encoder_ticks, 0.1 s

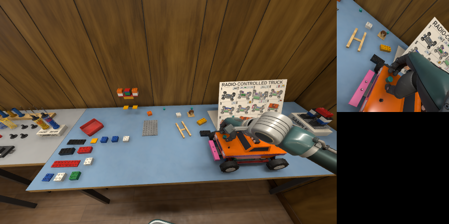R joints 72 69 -73 126 57 -65 47, 499 -183 959, 4 2 -100, 97 25 4, 27, tips 15 26 124, 24 67 125, 7 68 125, -10 41 64, -21 39 59. Torso joints 670. Base. Camera 134 13 1398, 72 16 -67, 21 -98 0
2866,2831,1217,3477,2700,1310,2580,27,15,26,124,24,67,125,7,68,125,-10,41,64,-21,39,59,670,0,0,2048

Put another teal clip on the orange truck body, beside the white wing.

2882,2829,1229,3476,2723,1293,2572,27,15,25,124,24,68,125,6,68,125,-10,41,65,-21,39,60,670,0,0,2048
